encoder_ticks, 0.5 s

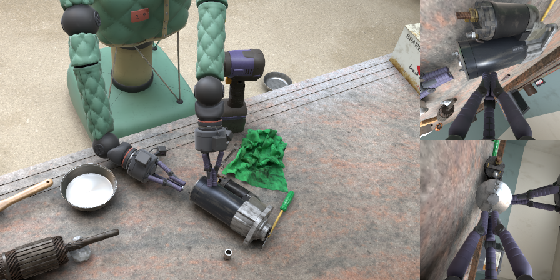R joints 27 86 32 22 105 57 -111, 757 -180 491, 83 55 -8, -34 62 71, 8. L joints -15 98 -2 31 -36 24 4, 815 -118 546, 57 -19 -80, 51 85 16, 2. Torso joints 20. Camera 1490 -629 1648, -54 39 -74, 48 87 11
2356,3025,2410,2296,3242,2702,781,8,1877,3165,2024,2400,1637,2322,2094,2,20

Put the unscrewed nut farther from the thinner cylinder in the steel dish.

2348,2904,2437,2430,3219,2633,811,0,1879,3185,2017,2386,1644,2326,2085,0,21
